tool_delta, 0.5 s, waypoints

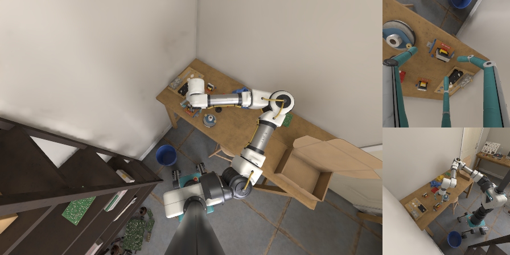R -9 784 482, -11 95 28, -77 -26 58, 100, tips 0 -89 199, 34 20 199, -34 20 199. Base. Head -14 69. Camera 965, 0 93 36, 100 0 0

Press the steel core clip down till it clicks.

R502497494499499499501t500500500i500500500m500500500 B500500500
